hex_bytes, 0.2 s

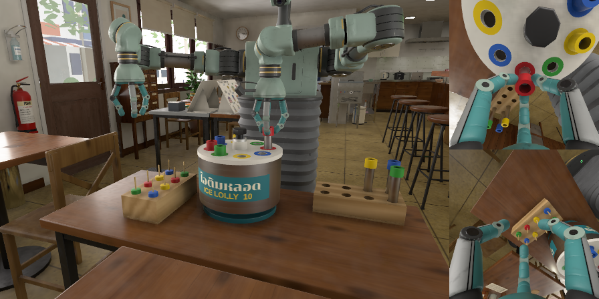R -299 121 953, 0 100 0, 99 0 -11, 56, tips 0 -36 147, 31 18 147, -31 18 147. L 128 164 855, 0 100 0, -69 0 73, 25, tips 0 22 146, 18 -10 146, -18 -10 146. Base. Camera 1129, 0 25 97, 100 1 0

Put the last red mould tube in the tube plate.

8008008008008008009AD8008008008008008008008008007FD7FD8F2800800800ED0800800800800800800800800800800800800
